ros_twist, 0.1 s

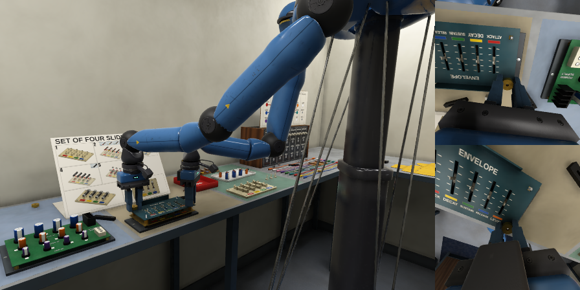R 432 -60 52, 0 0 -100, -4 -100 0, 22. L 608 23 52, -1 0 -100, 71 70 -1, 22. Base. Camera 221 865 408, 12 -98 -15, -99 -13 2

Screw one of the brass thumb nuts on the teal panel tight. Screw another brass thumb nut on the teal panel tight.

right_twist: {linear: {x: -0.004, y: 0.001, z: 0.000}, angular: {x: 0.00, y: 0.00, z: -1.35}}
right_gripper: {position: 0.000}
left_twist: {linear: {x: -0.001, y: 0.000, z: 0.000}, angular: {x: 0.01, y: -0.07, z: -1.35}}
left_gripper: {position: 0.000}
cmd_vel: {linear: {x: 0.000, y: 0.000}, angular: {z: 0.00}}
